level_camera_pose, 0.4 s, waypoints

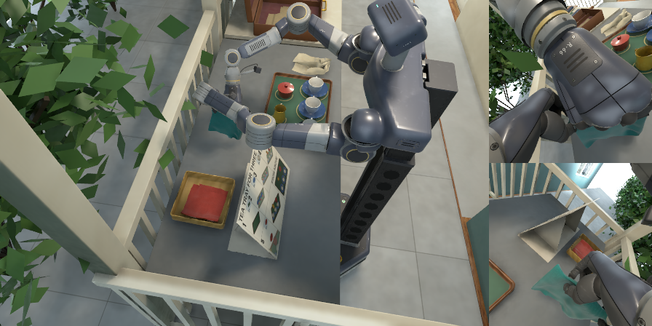R -30 1072 1003, 4 100 3, -2 3 -100, 0, tips 15 40 123, 16 55 125, 7 45 63, -10 43 56, -22 42 51. L -128 1069 1030, 0 100 3, -3 3 -100, 0, tips 15 -39 123, 17 -54 124, 7 -45 62, -10 -43 56, -22 -42 51. Base. Camera 1270, 0 82 57, 100 0 0
R493768501504600503498503400000t500500500i500500500m500500500r500500500l500500500 L468767508500600503497503400000t500500500i500500500m500500500r500500500l500500500 B500500500

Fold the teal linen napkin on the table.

R492768501504600502498503400000t501507497i501493497 L468767508500600503497503400001t500494498i501506498m500500501r500500499
